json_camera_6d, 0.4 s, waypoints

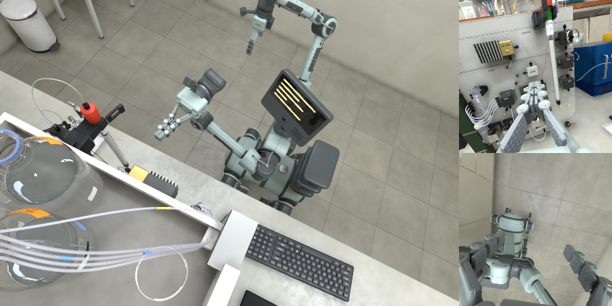R 110 -480 1152, -14 38 92, 43 -81 40, 116. L -194 -54 737, -59 72 -36, -79 -60 11, 0. Camera 1974, 14 -38 -92
{"right": {"position": [0.110, -0.480, 1.152], "rotation": [-0.894, -0.445, 0.050, 0.427, -0.812, 0.398], "gripper": 0.116}, "left": {"position": [-0.194, -0.054, 0.737], "rotation": [0.139, -0.349, -0.927, -0.793, -0.600, 0.107], "gripper": 0.000}}

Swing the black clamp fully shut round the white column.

{"right": {"position": [0.123, -0.515, 1.067], "rotation": [-0.894, -0.445, 0.051, 0.427, -0.812, 0.398], "gripper": 0.116}, "left": {"position": [-0.186, -0.093, 0.646], "rotation": [0.136, -0.379, -0.915, -0.780, -0.610, 0.136], "gripper": 0.000}}
